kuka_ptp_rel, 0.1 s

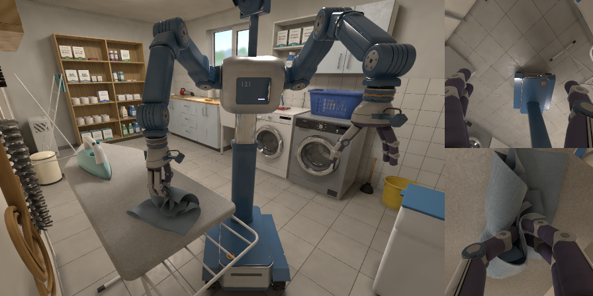R joints 123 16 84 -10 -36 10, 600 -322 951, 4 4 -100, 96 -27 3, 0, tips 0 -7 144, 12 10 147, -12 10 146. L joints 129 0 67 0 -61 90, 659 225 1089, 0 0 -100, 0 -100 0, 126, tips 0 75 145, 12 -74 147, -12 -74 147. Torso joints 817. Camera 1152 -136 1296, -94 -1 -34, -1 100 0

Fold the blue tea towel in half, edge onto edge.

R: PTP_REL {A1 -0.55, A2 -0.08, A3 -1.05, A4 -0.13, A5 -1.05, A6 -4.23}
